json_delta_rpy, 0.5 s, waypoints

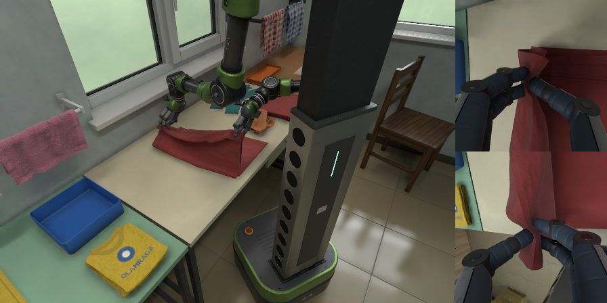R 164 202 333, -6 56 -83, 42 -74 -53, 0, tips 0 -5 141, 12 10 145, -12 10 145. L 484 428 260, -7 61 -79, 40 -70 -58, 0, tips 0 5 141, 12 -10 145, -12 -9 145. Base. Camera -665 616 979, 72 -32 -62, -43 -90 -3

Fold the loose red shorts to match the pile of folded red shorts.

{"right": {"position": {"x": 22.1, "y": -34.1, "z": -12.6}, "rotation": {"roll": 4.6, "pitch": 2.7, "yaw": 0.2}, "thumb": {"thumb_x": 0.0, "thumb_y": 15.9, "thumb_z": -8.5}, "index": {"index_x": 0.0, "index_y": -15.6, "index_z": -7.3}, "middle": {"middle_x": 0.0, "middle_y": -16.4, "middle_z": -7.3}}, "left": {"position": {"x": 10.6, "y": -16.8, "z": -3.2}, "rotation": {"roll": 3.6, "pitch": 2.0, "yaw": -0.2}, "thumb": {"thumb_x": 0.0, "thumb_y": -15.7, "thumb_z": -8.9}, "index": {"index_x": 0.0, "index_y": 17.4, "index_z": -8.2}, "middle": {"middle_x": 0.0, "middle_y": 15.8, "middle_z": -7.5}}, "base": {"forward": 0.1, "left": 0.0, "turn_left": 0.0}}
